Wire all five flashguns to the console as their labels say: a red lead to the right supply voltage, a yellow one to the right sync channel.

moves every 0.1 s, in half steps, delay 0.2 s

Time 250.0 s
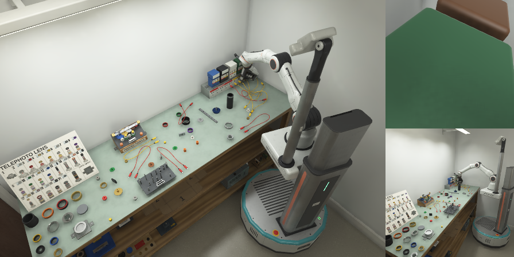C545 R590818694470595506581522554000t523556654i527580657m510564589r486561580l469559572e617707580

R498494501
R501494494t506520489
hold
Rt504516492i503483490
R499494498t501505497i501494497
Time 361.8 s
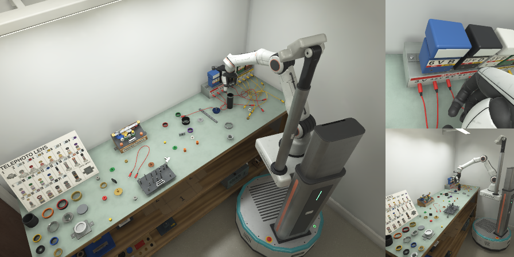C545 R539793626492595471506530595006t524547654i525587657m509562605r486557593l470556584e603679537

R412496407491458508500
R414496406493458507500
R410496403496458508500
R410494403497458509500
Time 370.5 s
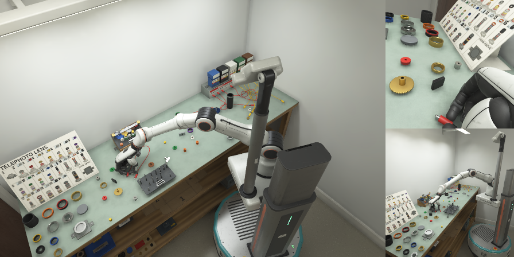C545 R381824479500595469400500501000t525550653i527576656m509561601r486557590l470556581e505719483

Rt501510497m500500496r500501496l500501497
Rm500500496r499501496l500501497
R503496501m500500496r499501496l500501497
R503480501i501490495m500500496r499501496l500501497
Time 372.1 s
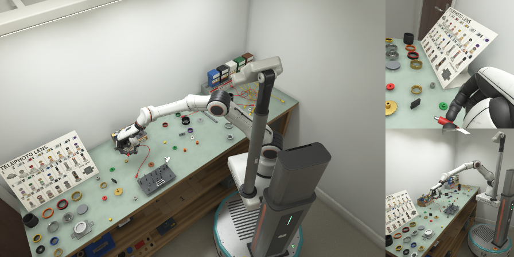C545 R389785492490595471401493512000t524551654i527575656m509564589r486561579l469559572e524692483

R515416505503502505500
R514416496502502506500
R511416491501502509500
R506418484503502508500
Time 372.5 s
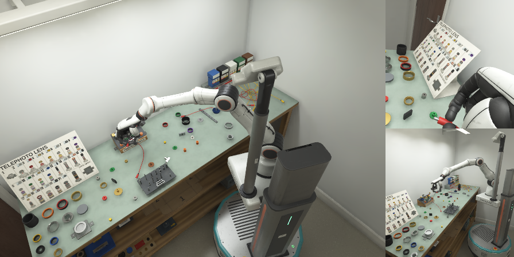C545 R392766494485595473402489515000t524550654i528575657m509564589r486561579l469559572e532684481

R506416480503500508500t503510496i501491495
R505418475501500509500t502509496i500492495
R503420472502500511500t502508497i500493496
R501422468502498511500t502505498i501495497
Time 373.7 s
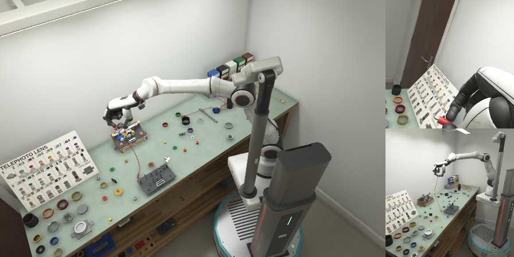C545 R391720480466591476406469514000t525550655i526576657m509564589r486561579l469559572e546674473

hold
hold
hold
hold
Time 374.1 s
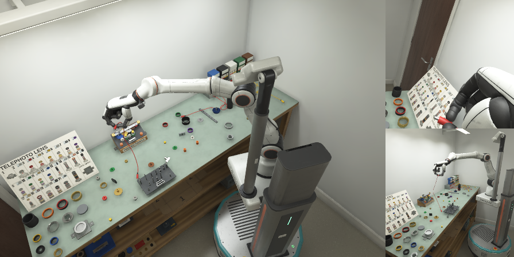C545 R391720479466591476406469515000t525550655i526576657m509564589r486561579l469559572e546674473

R504498502
hold
hold
hold
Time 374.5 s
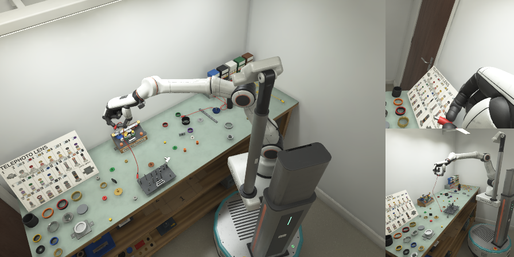C545 R391720480466591476406469515000t525550655i526576657m509564589r486561579l469559572e546674473

hold
hold
hold
hold
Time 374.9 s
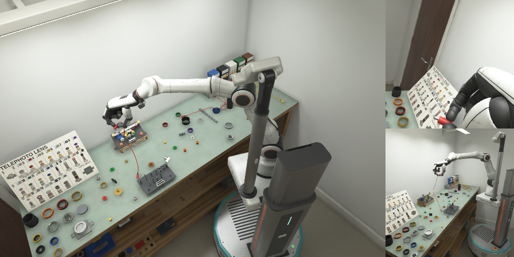C545 R391720480466591476406469515000t525550655i526576657m509564589r486561579l469559572e546674473

R504488488501498502500
R505476478
R503472476499498503500
R503474479501498504500
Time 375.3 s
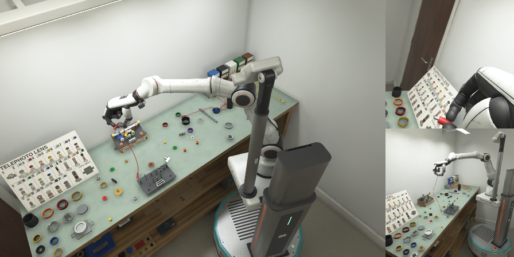C545 R391719478466591476406468514000t525550655i526576657m509564589r486561579l469559572e547673473

R503478483
R505478485499498503500
R503478486499498503500
R503478486499500503500
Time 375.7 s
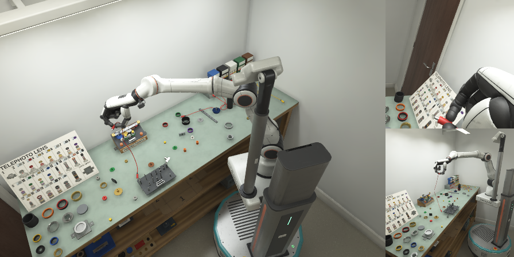C545 R391713474464590476407466513000t525550655i526576657m509564589r486561579l469559572e548673472

R504478488499500503500
R503476491501498504500
R504476492501498504500
R504476492499500503500
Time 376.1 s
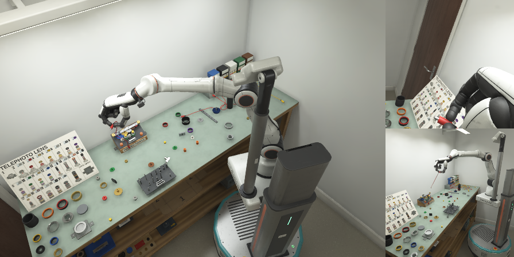C545 R391709471462589475407464512000t525550655i526576657m509564589r486561579l469559572e549672471

R504476492499500503500
R503476493501500504500
R503476493501500504500
R503476493501500504500
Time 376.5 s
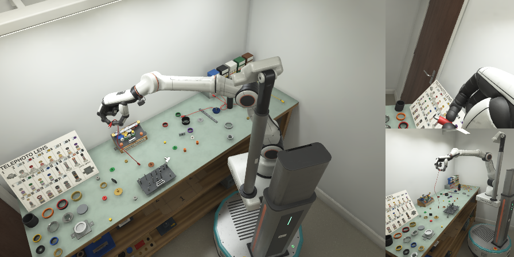C545 R392704469460588475408462512000t525550655i526576657m509564589r486561579l469559572e550672470

R504474495501500504500
R504474495
R503474498498500504500
R503476498499500506500
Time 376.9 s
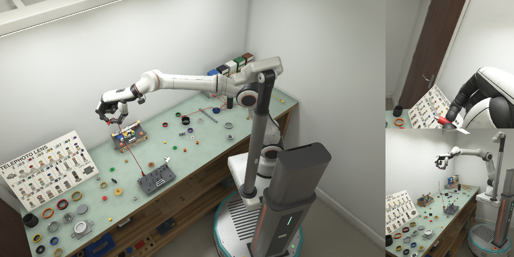C545 R392699468457587476410459512000t525550655i526576657m509564589r486561579l469559572e551671470

hold
R503494498
hold
hold
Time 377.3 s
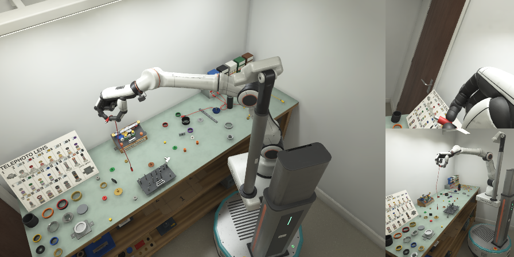C545 R392695467455586475411457512000t525550655i526576657m509564589r486561579l469559572e551671470

hold
R504474499499500503500
R505450497500500507500
R507432496500502512500t502506498
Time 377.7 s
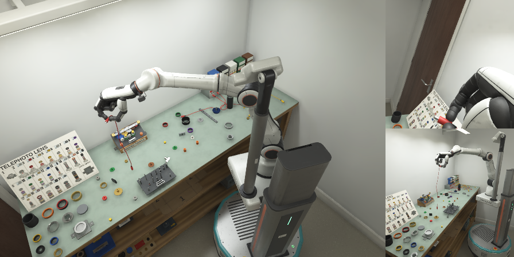C545 R391695467455586475411457512000t525550655i526576657m509564589r486561579l469559572e551671470

R507426496500502512500
R509416499499504513500
R514410507500504514500
R533402521498506516500
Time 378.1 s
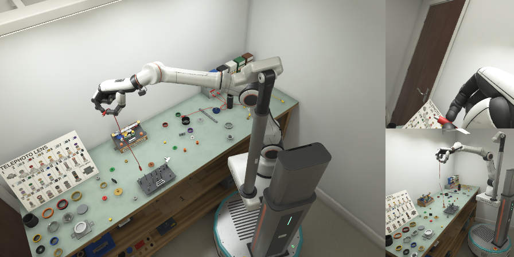C545 R392679466448582476414450513000t525550655i526576657m509564589r486561579l469559572e553670469

R556404538497510514500
R581416554497516509500t501506498
R597434568497518507500
R608454577495522503500t501507497i501493496
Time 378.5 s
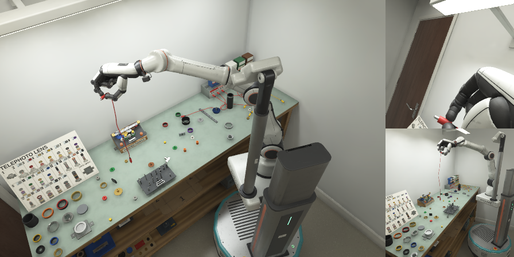C545 R400659472439576478421442519000t525550655i526576657m509564589r486561579l469559572e564667469

R613472581496524501500t502509496i502492495
R618484585496524498500t502510496i502491495
R618492585496526493500t502511495i502490494
R618498585495528489500t502511495i502489494
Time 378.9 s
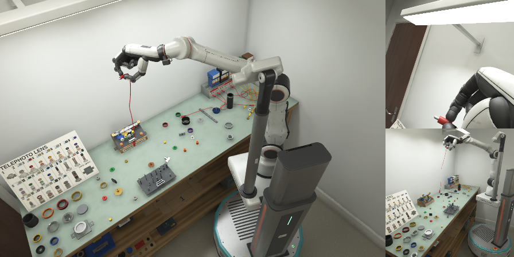C545 R423650489433573486428440534000t525551655i527575657m509564589r486561579l469559572e586664465

R614502583496528483500
R611502582495528477500
R610500583494530473500
R611500585494532473500
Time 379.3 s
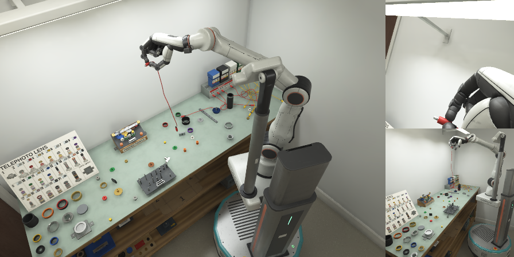C545 R449649508436577496433446551000t525551655i528575657m509564589r486561579l469559572e599665458

R611500585492532474500
R612502587491534475500
R609502586490536478500
R612502587491538482500
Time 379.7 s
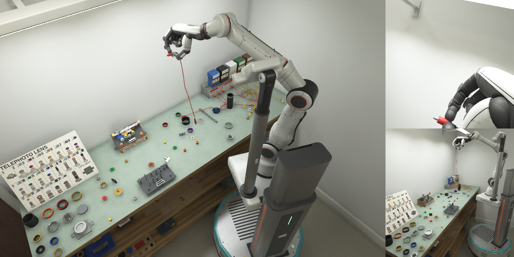C545 R477650528451587504441463571000t525551655i528575657m509564589r486561579l469559572e599666454

R614502586492538488500
R614502586495540492500
R613504584496542493500
R611504582497542495500
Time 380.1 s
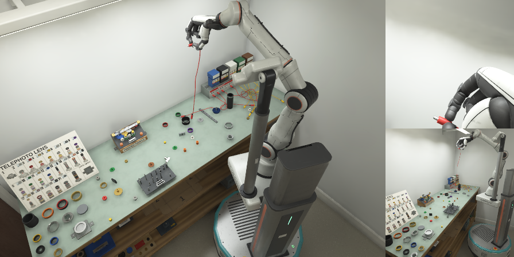C545 R499650545458590509458472586000t525551655i528575657m509564589r486562579l469559572e597666450

R613504584495542496500
R614504586495544496500
R611506585496542498500
R612504587496542498500
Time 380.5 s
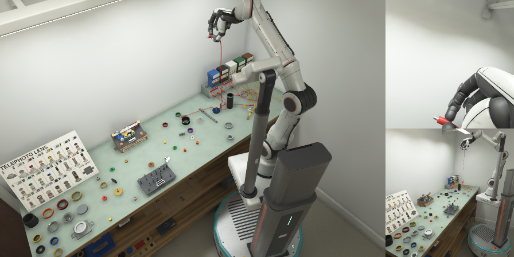C545 R524651563463591517487476596000t525551655i528575657m509564589r486562579l469559572e593666449

R613504588494542499500t503512495
R612504587496540498500
R615504587497540499500
R614504586501540502500
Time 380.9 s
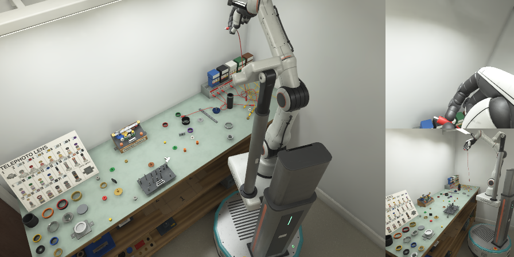C545 R548651581468592524516480597000t525551655i528575657m509564589r486562579l469559572e587665456

R613506584505538504500
R613506581512538507500
R612506580520538508500
R612510580528536510500
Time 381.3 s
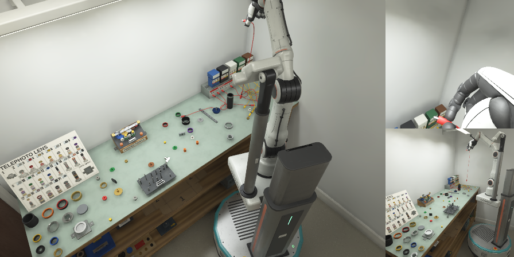C545 R576652602473589536546480586000t525551655i528575657m509564589r486562579l469559572e585664465

R612514580531536511500
R610520576534534511500
R609526575533532510500
R608536573525530510500
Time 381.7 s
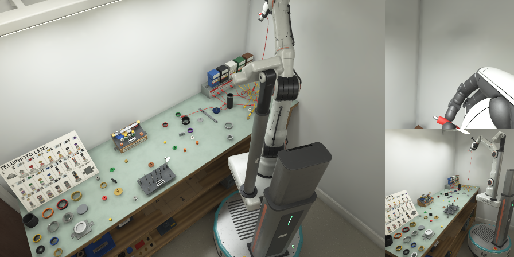C545 R598653618477579556566470569000t525551655i528575657m509564589r486562579l469559572e585664466

R603548573517528508500
R591566565506524506500
R573580550499520506500
R549586530494516506500
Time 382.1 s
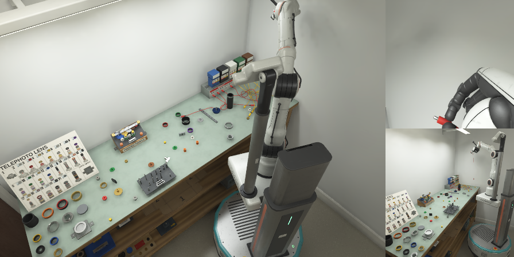C545 R621661634484568571580466550000t525551655i528575657m509564589r486562579l469559572e587665474

R525582512492510505500
R508550502492506503500
R503520498t504510495i500491494
Rt504511495i500490494
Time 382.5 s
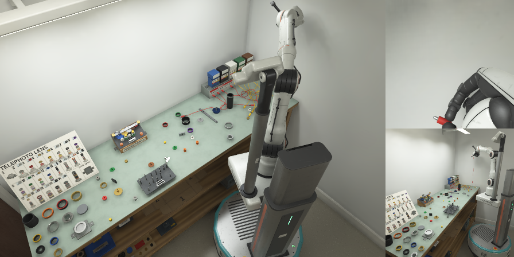C545 R630679639487571569586473544000t525551655i528575657m509564589r486562579l469559572e589665479

Rt503508497i500493496
Rt501505498i501496498
hold
R499498498i501495497
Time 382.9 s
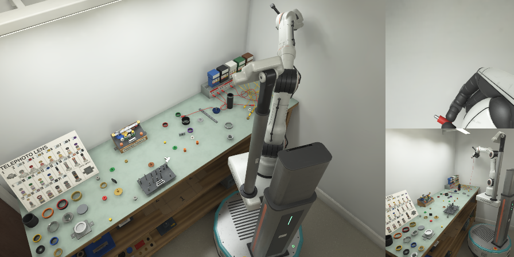C545 R631679639488571569586473543000t526551655i526575657m509564589r486562579l469559572e589665479

R498498497
hold
hold
hold
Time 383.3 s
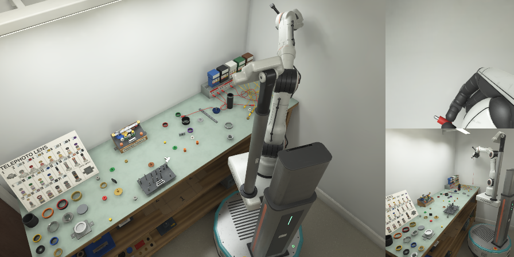C545 R630679639488572569586473543000t526550655i526576657m509564589r486562579l469559572e589665479

hold
R500528500497502502500
R498556501492502503500
R497566507491502504500t500506497i501494497
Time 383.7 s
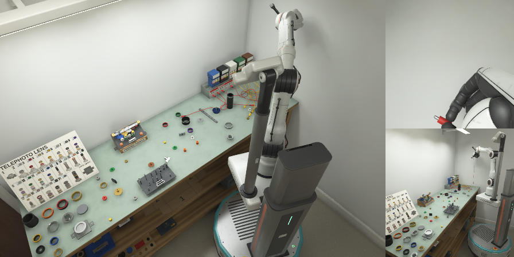C545 R630681639488572568586474543000t526550655i526576657m509564589r486562579l469559572e589665479

R494558509492502503500
R491554515493502504500i501495497
R488550522493500504500
R483546535494498502500
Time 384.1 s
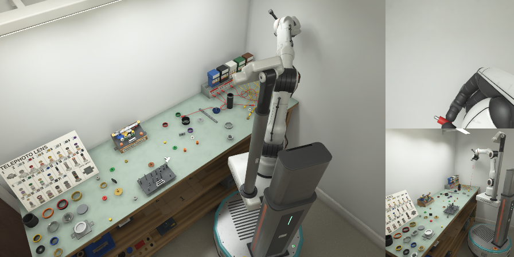C545 R629694641487575564587478543000t526550655i526576657m509564589r486562579l469559572e589666482

R475544550497498502500
R466546568498498504500
R457550583i501494496
R456562589499498503500
